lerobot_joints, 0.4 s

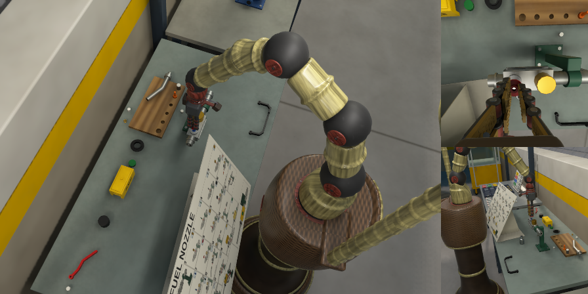R joints 25 20 37 90 1 32 -21, 531 -229 245, 1 1 -100, -7 -100 -1, 13. Torso joints 424. Base. Camera 374 526 1556, 2 -46 -89, -97 -23 9
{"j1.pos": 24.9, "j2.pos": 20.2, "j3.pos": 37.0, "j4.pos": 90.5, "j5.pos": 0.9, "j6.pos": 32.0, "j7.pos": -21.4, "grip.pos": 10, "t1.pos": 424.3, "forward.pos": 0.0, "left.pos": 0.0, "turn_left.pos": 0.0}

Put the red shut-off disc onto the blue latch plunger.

{"j1.pos": 25.0, "j2.pos": 20.1, "j3.pos": 37.1, "j4.pos": 90.6, "j5.pos": 0.8, "j6.pos": 31.9, "j7.pos": -21.3, "grip.pos": 8, "t1.pos": 424.4, "forward.pos": 0.0, "left.pos": 0.2, "turn_left.pos": 0.0}
